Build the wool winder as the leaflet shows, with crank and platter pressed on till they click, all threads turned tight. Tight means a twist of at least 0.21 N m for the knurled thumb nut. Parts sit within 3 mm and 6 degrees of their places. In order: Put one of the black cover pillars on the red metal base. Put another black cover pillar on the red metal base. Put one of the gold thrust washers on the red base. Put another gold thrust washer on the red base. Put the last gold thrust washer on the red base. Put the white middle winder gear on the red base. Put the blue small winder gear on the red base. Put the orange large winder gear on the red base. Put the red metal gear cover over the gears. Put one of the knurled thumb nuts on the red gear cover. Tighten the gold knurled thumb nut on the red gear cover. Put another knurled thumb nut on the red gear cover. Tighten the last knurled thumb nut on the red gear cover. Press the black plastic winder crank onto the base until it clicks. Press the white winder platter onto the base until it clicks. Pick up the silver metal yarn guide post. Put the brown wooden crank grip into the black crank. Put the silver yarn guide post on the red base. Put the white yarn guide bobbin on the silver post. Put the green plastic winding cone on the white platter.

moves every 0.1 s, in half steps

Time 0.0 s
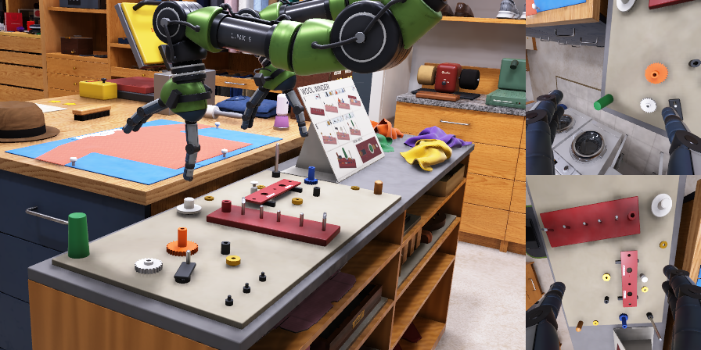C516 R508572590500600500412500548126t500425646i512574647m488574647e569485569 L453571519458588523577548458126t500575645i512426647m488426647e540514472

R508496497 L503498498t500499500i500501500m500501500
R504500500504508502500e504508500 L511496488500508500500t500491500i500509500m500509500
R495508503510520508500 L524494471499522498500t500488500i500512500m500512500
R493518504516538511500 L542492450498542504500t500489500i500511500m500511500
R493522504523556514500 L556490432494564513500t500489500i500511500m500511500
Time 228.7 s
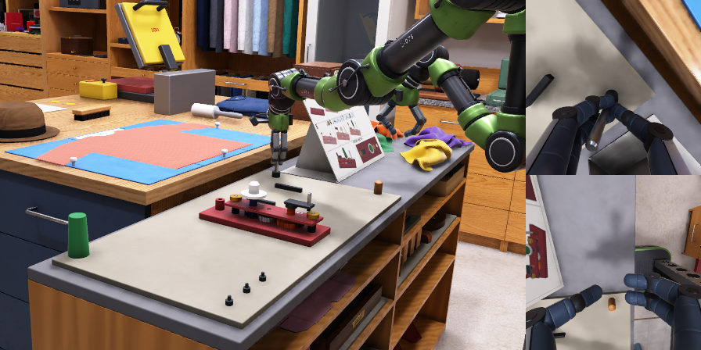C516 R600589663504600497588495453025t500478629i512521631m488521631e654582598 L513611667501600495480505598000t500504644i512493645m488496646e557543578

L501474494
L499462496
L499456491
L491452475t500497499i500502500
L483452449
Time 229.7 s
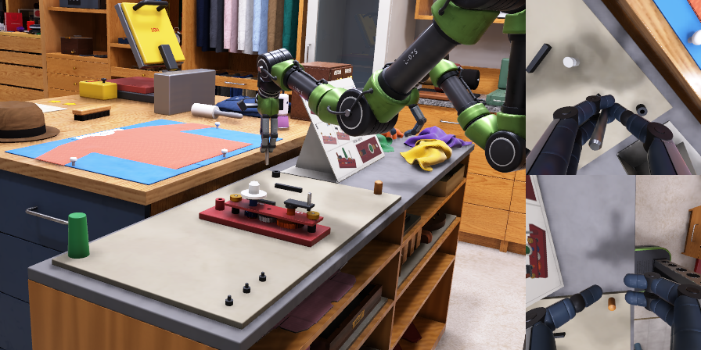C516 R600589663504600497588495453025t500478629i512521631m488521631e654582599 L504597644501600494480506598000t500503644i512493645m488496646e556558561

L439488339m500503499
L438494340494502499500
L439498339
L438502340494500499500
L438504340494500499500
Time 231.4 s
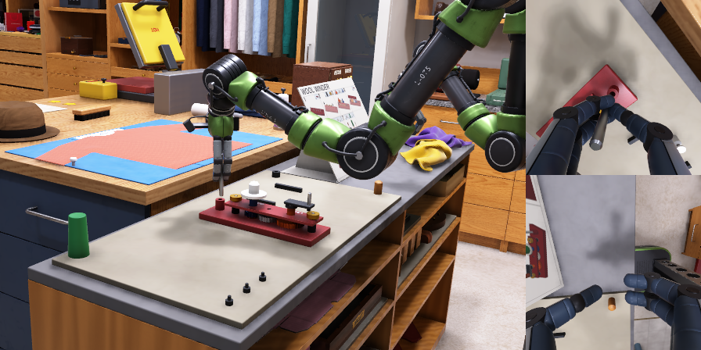C516 R600589663505600497588495453025t500478629i512521631m488521631e654582599 L478599579503599489480511597000t500503644i512493645m488497646e553570531

L503498501
hold
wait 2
L503502501503500501500
L503504501507500500500
L503506501507500500500
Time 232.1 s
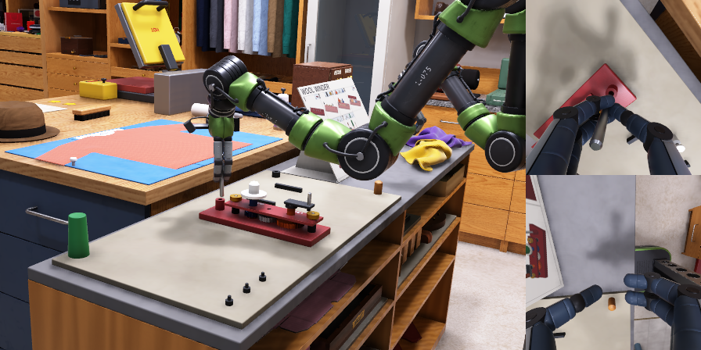C516 R600589663505600497588495453025t500478629i512521631m488521631e654582599 L478600579503600491480509598000t500503644i512493645m488497646e553570531

L502506499
L500506500503500501500
L500508500
L502508499
L502510499
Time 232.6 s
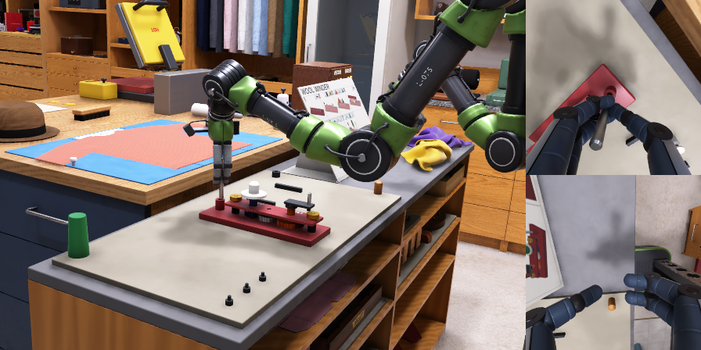C516 R600589663505600497588495453025t500478629i512521631m488521631e654582599 L478602579503600493480508598000t500503644i512493645m488497646e554571530

L502510499
L503514498
L503520498
L502524499
L502522499
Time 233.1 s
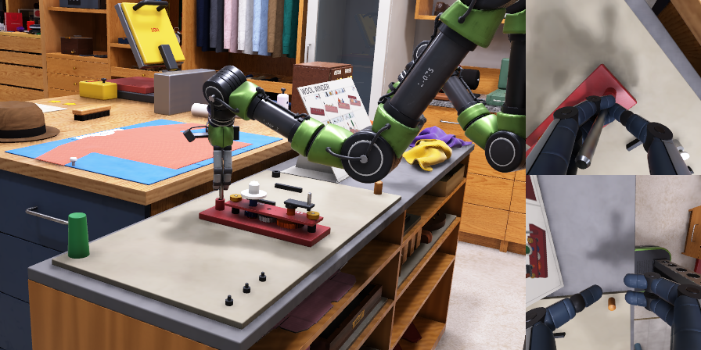C516 R600589663505600497588495453025t500478629i512521631m488521631e654582599 L478605579503600493480508598000t500503643i512494645m488497646e554571529

L502518499
L502512499
hold
hold
hold
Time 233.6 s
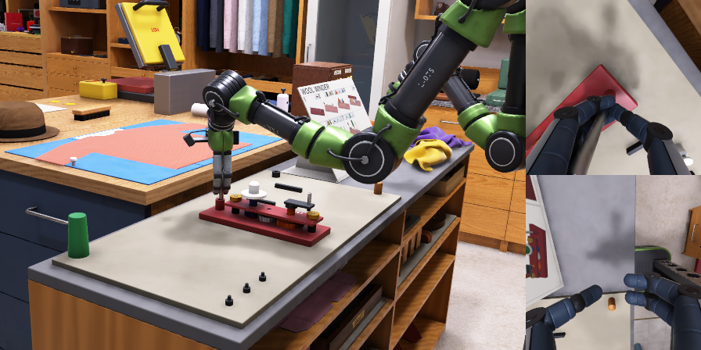C516 R600589663505600497588495453025t500478629i512521631m488521631e654582599 L478607579503600493480508598000t500503643i512494645m488497646e555572529

hold
Lt500499500i500501500m500501499
Lt500506501i500495501m500494500
Lt500514502i500490501m500487501
Lt500516502i500488501m500485501
Li500489501m500487501
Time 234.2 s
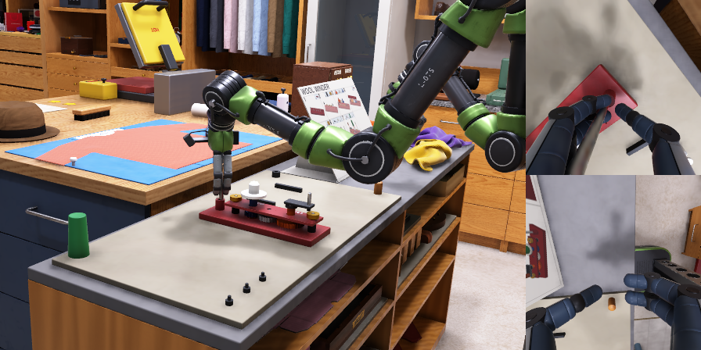C516 R600589663505600497588495453025t500478629i512521631m488521631e654582599 L478607580503600493480508598009t500514645i512487646m488488646e555572529

Li500491501m500490501
Lm500493501
hold
L502488499
L502470499m500499500
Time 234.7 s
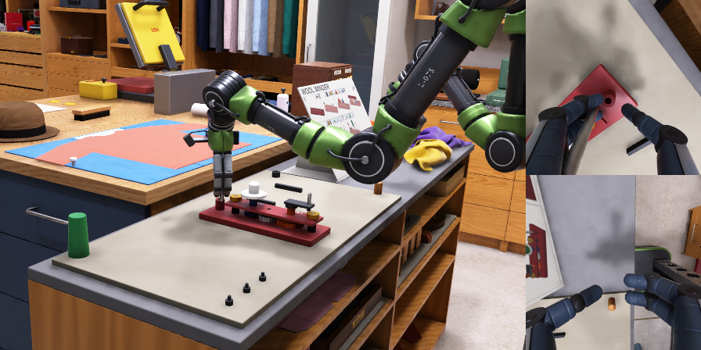C516 R600589663505600497588495453025t500478629i512521631m488521631e654582599 L478607579503600493480508598024t500519646i512478647m488478647e555572529

L502450499i500501500
L502438499m500501500
L502436499i500502500m500502500
L502434499i500503500
L502430499t500505500i500498500m500497500
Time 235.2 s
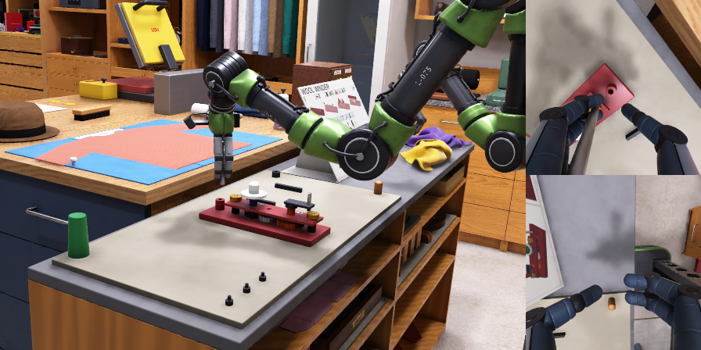C516 R600589663505600497588495453025t500478629i512521631m488521631e654582599 L478596579503600493480507598023t500519646i512479647m488479647e552570530

L503418501i500496500
L516422506500502500500m500496500
L538436518500504500500
L568458534500508500500
L594474548500510500500m500499499
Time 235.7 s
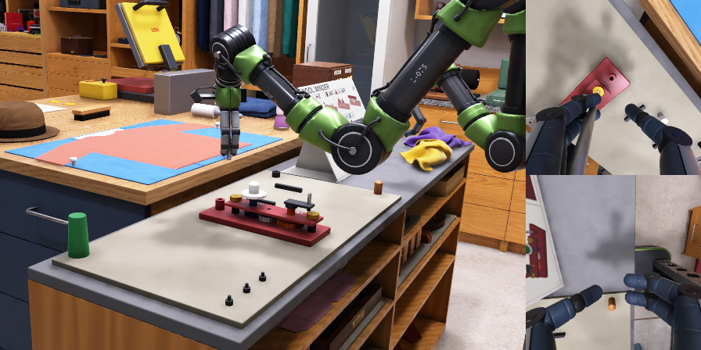C516 R600589663505600497588495453025t500478629i512521631m488521631e654582599 L483582582502600493482507598032t500524646i512475647m488475647e551569533

L616482560500512500500i500500499
L631486567500512500500m500500499
L639488573500514500500i500501499
L642490574502516499500m500501500
L642492574502516499500i500501500
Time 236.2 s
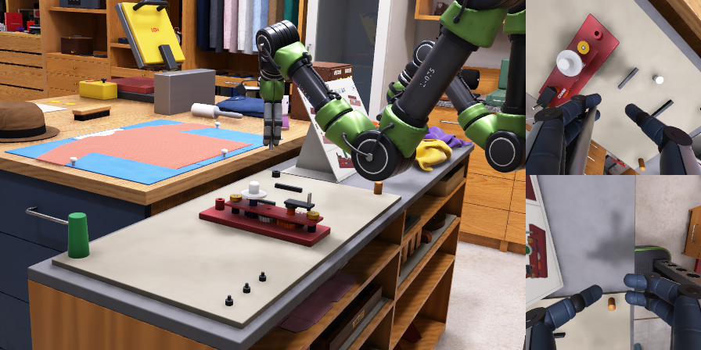C516 R600589663505600497588495453025t500478629i512521631m488521631e654582599 L509579596501600493491507599032t500524646i512476646m488476646e563573537

L642496574502516499500
L642498574502516499500i500501501m500501501
L645502574502518499500
L644508573502518499500i500502500m500501500
L642516574502518499500m500501500
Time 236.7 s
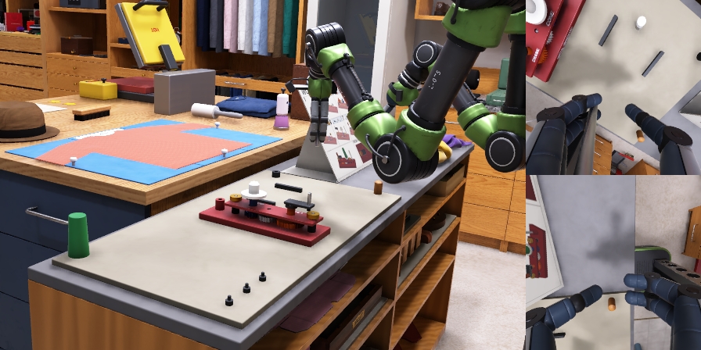C516 R600589663505600497588495453025t500478629i512521631m488521631e654582599 L538580612500600493504507600031t500524646i512477647m488476647e574575540

L641526572502518499500m500501500
L638538572502516499500m500501500
L634550569503516501500
L629564566503516501500
L618580559503514501500
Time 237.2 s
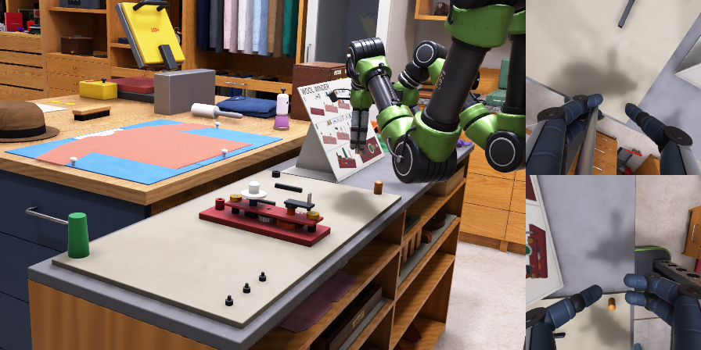C516 R600589663505600497588495453025t500478629i512521631m488521631e654582599 L566588627499600494515506599030t500524646i512478647m488478647e584576542

L603594552502514499500
L580600538502512499500
L553594525
R501498497 L528574510i500499500
L511542502503502501500
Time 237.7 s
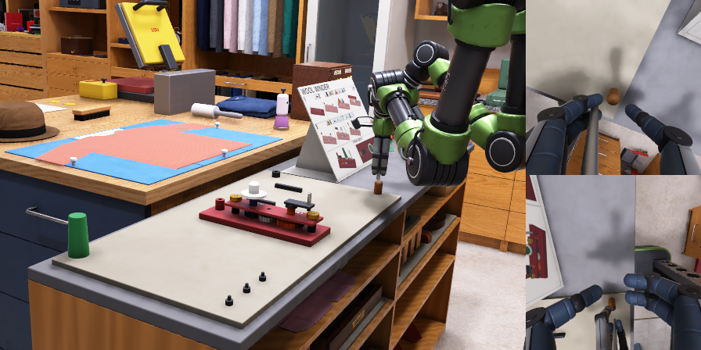C516 R600589663504600497588495453025t500478629i512521631m488521631e654582599 L582607636499600494523506597030t500524646i512478646m488478647e589577540

L503518498
Lm500500499
hold
Lm500499500
hold
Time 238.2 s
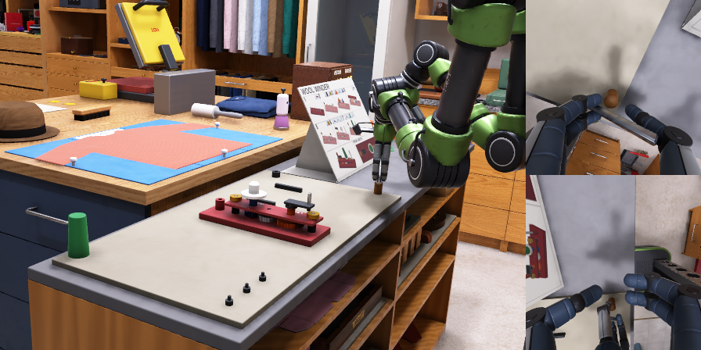C516 R600589663504600497588495453025t500478629i512521631m488521631e654582599 L582609636498600495523505597030t500524646i512477647m488477646e590577539

hold
hold
L498498497
Li500501500
hold
hold
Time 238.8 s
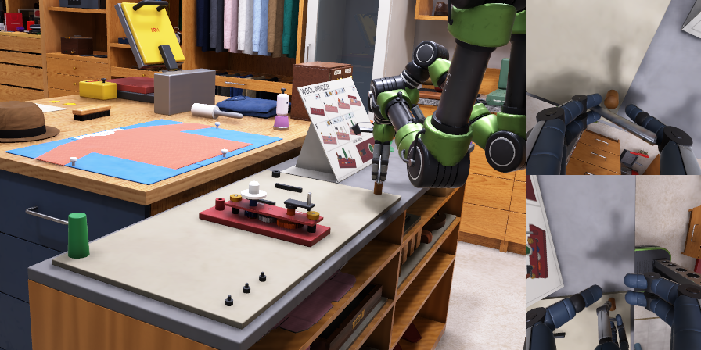C516 R600589663504600497588495453025t500478629i512521631m488521631e654582599 L582609636498600495523505597031t500524646i512476647m488477647e590577539

L502506496499500498500
L501516494
L501526494
L501532494
L502532496i500502500
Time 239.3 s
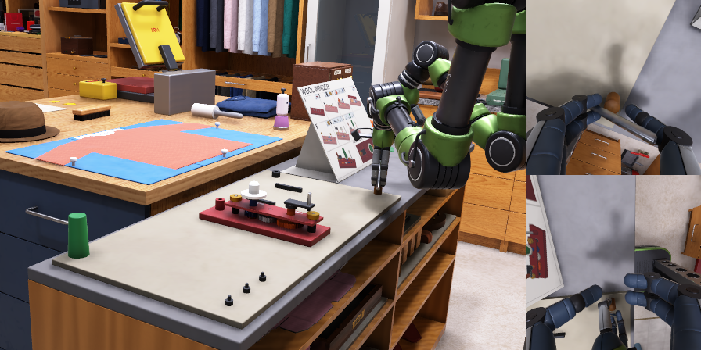C516 R600589663504600497588495453025t500478629i512521631m488521631e654582599 L582614635499600494523506597031t500524646i512477647m488477647e590578538

L502530496
L502522499
L501516497
hold
L501504497
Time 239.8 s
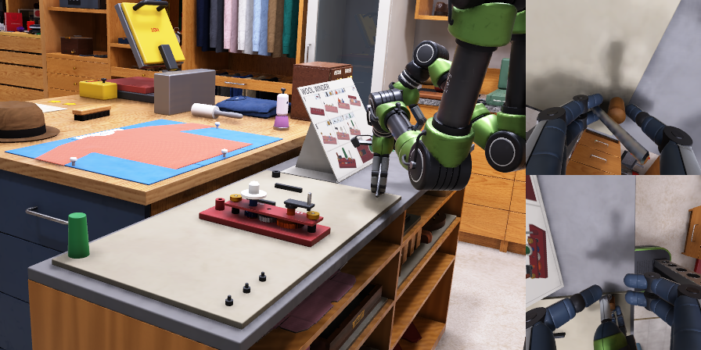C516 R600589663504600497588495453025t500478629i512521631m488521631e654582599 L582618635499600494523506597030t500524646i512478647m488477647e590578537

hold
Lt500495500i500505500m500504500
Lt500494500i500506500m500505500
Lt500499500m500505500
Li500506500m500505500
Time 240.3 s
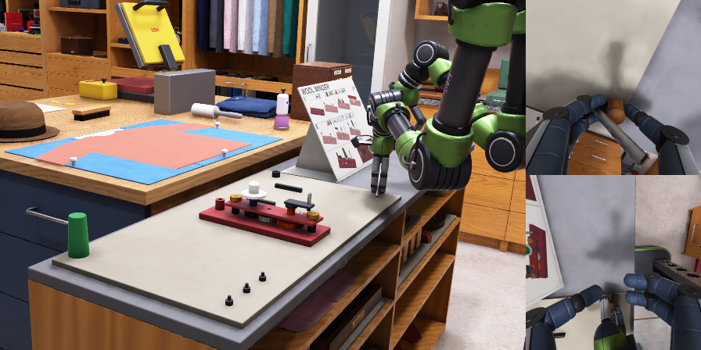C516 R600589663504600497588495453025t500478629i512521631m488521631e654582599 L582618635499600494523506597024t500522646i512482647m488480647e590578537

Li500506500m500506500
Li500506500m500506500
Li500507499m500506499
Li500507499m500506499
Li500506499m500506499
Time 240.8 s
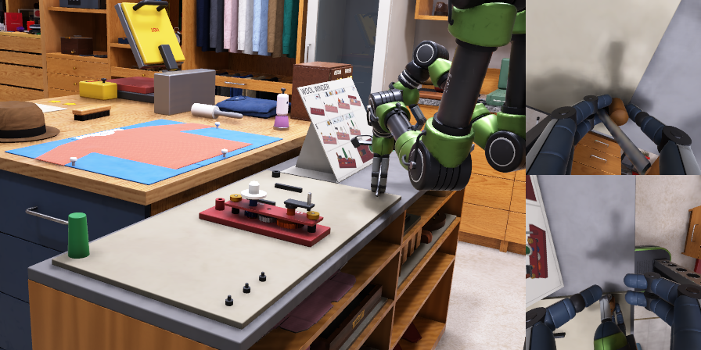C516 R600589663504600497588495453025t500478629i512521631m488521631e654582599 L582618635499600494523506597018t500524646i512490647m488487647e590578537

Li500506500m500505500
Li500505500m500505500
Li500501500m500505500
Li500500499m500506499
Lt500496499i500504499m500502499
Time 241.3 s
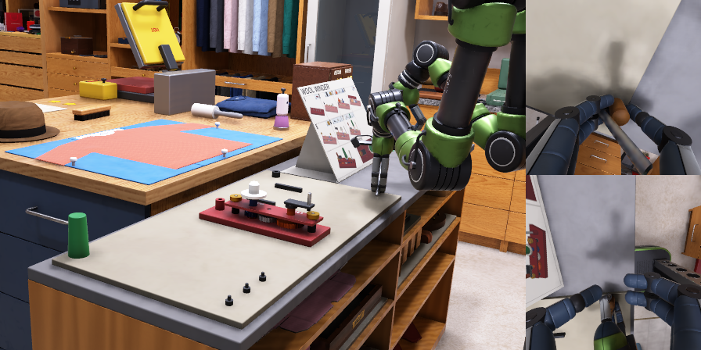C516 R600589663504600497588495453025t500478629i512521631m488521631e654582599 L582618635499600494523506597016t500525646i512492647m488491647e590578537

Lt500493498i500507498m500503498
Lt500491498i500507498m500504498
hold
Lm500505498
Lt500493498i500506497
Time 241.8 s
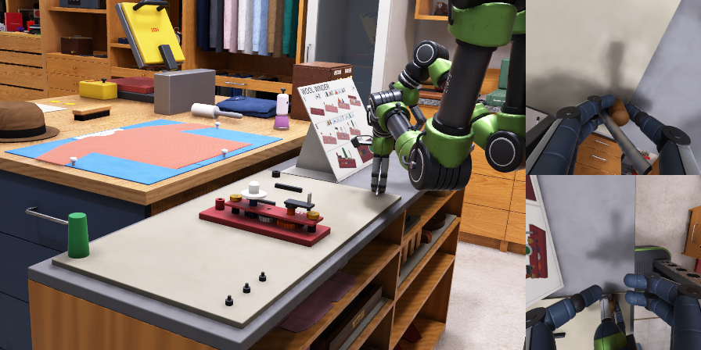C516 R600589663504600497588495453025t500478629i512521631m488521631e654582599 L582618635499600494523506597013t500523646i512494647m488491647e590578537

Li500507497
hold
Lt500492497
hold
L501488497m500506497
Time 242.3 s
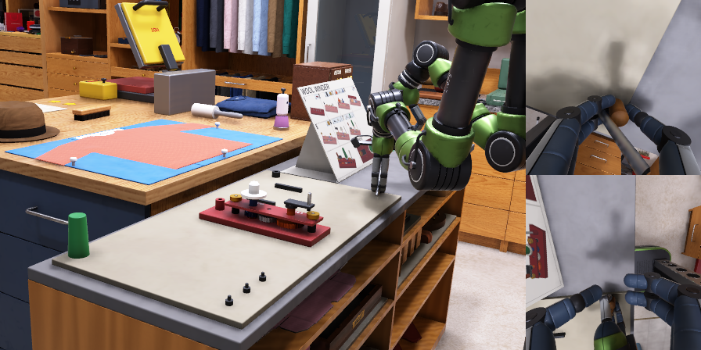C516 R600589663504600497588495453025t500478629i512521631m488521631e654582599 L582618635499600494523506597013t500522645i512494647m488491647e590578537

L499470496502500499500
L494444487
L484416472503496498500i500507497
L469400446504494499500t500492498i500508497m500507498
L452396419506492498500
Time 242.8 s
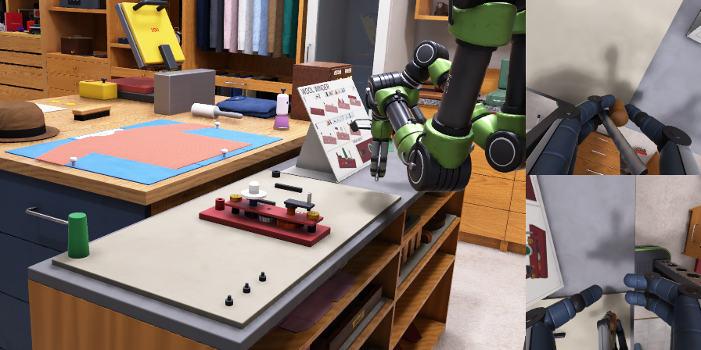C516 R600589663504600497588495453025t500478629i512521631m488521631e654582599 L579604630500600497521503598013t500522645i512494647m488491647e589578536

L437406393506490498500t500491497m500507497
L426420376506490498500
L419436366506488498500
L416452361506488498500
L415466357506488498500
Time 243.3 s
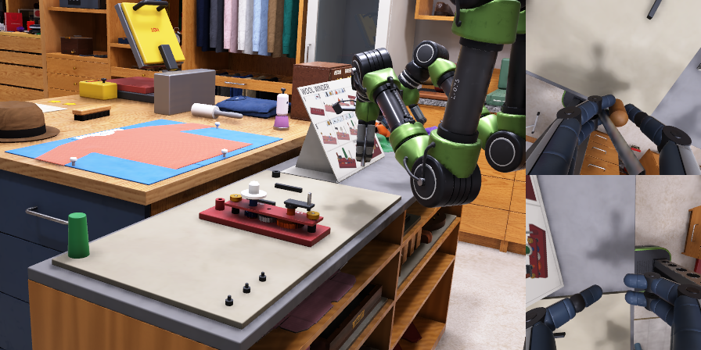C516 R600589663504600497588495453025t500478629i512521631m488521631e654582599 L563590605502600503514497599012t500522645i512494647m488491646e589581522

L414480355506488498500
L413490354506488498500
L413496354506488498500
L413502354506488498500
L413504354506488498500
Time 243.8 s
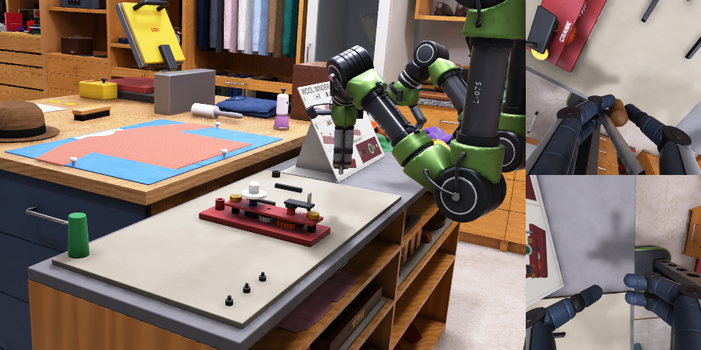C516 R600589663504600497588495453025t500478629i512521631m488521631e654582599 L545588576503600509505491599012t500522645i512494647m488491646e596582508

L414508355504488499500
L416510359504490499500
L423514373503492501500
L437518393503494501500
L455516424501494502500
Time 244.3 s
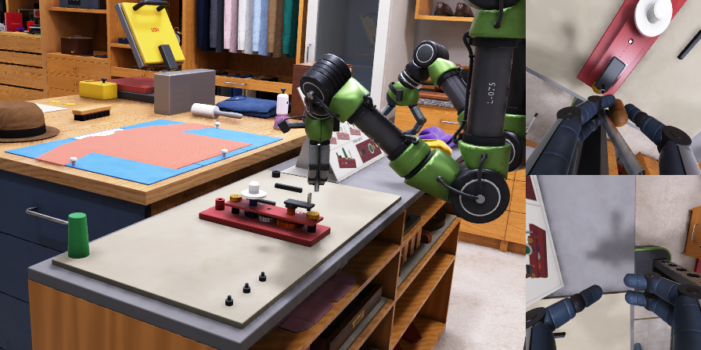C516 R600589663504600497588495453025t500478629i512521631m488521631e654582599 L529591550503599513499487599012t500522645i512494647m488491646e600582508

L476510456
L490504481
hold
hold
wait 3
Lt500492498i500509496m500508497
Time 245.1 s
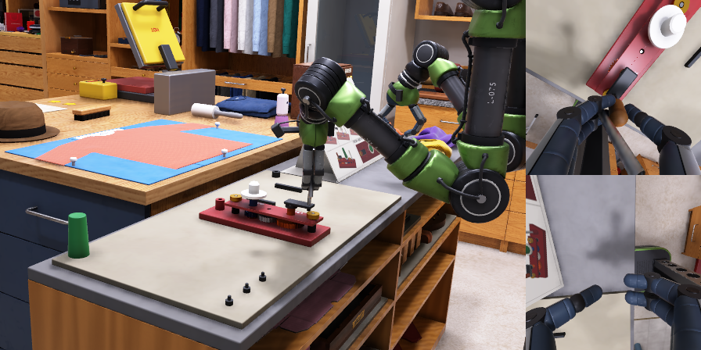C516 R600589663505600497588495453025t500478629i512521631m488521631e654582599 L527592546503599512497488599012t500522645i512494647m488491646e599582509

L503500501
hold
hold
hold
L503502501497500502500
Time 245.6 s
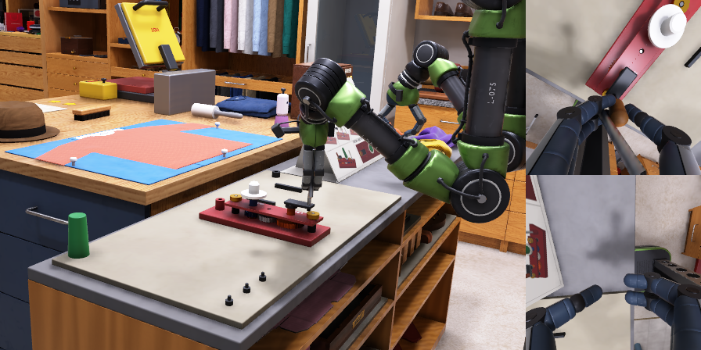C516 R600589663505600497588495453025t500478629i512521631m488521631e654582599 L527592547503599512497488599012t500522645i512494647m488491646e599582509

L502506503493500504500
L502508503493500504500
L503510501495500503500
L503512501
L502512499
